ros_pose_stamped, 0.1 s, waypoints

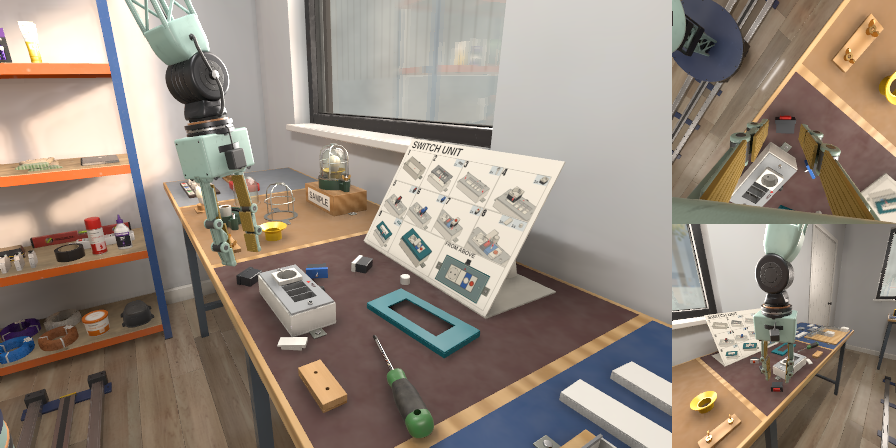R 591 49 81, 10 -8 -99, 87 50 5, 61. Base. Camera 412 -710 390, 45 83 -33, 87 -48 -3
pose: {position: {x: 0.5906, y: 0.0495, z: 0.0807}, orientation: {x: 0.501, y: 0.863, z: -0.008, w: 0.065}}
gripper: {position: 0.0615}
base: {forward: 0.0000, left: 0.0000, turn_left: 0.000}

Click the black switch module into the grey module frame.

pose: {position: {x: 0.5831, y: 0.0663, z: 0.0688}, orientation: {x: 0.465, y: 0.881, z: -0.034, w: 0.081}}
base: {forward: 0.0000, left: 0.0006, turn_left: 0.000}
